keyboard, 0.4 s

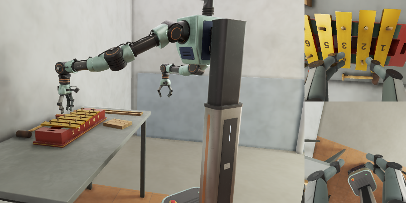R 114 342 1947, 0 99 14, 98 -3 18, 51, tips 0 -35 146, 12 33 146, -12 33 147. L -486 319 1290, -3 100 3, -21 3 -98, 49, tips 0 34 146, 12 -32 146, -12 -33 147. Base. Camera 1222, 0 20 98, 100 -2 0

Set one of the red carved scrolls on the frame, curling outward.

L> a2 r1 w4 x1
